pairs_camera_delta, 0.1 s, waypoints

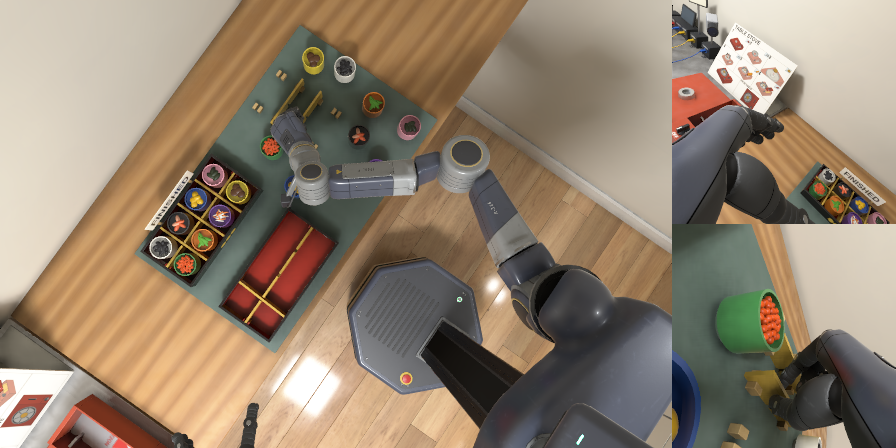R -91 -240 1034, 27 -50 83, -81 -58 -8, 0, tips 15 38 124, 16 57 125, 6 43 74, -10 40 66, -22 39 59. L -176 299 632, -29 -72 63, 92 -39 -1, 96, tips 15 12 123, 21 -106 124, 4 -106 125, -13 -107 122, -28 -104 102. Camera 1060, 1 -5 -100

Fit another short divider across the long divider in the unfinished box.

R: position x=+0 y=+0 z=-1 grip=+1 thumb thumb_x=+0 thumb_y=+1 thumb_z=+0 index index_x=+0 index_y=-4 index_z=+0 middle middle_x=+0 middle_y=+0 middle_z=-2 little little_x=+0 little_y=+0 little_z=+0 | L: position x=+0 y=+1 z=+1 rotation rx=+0.0 ry=+0.0 rz=+0.0
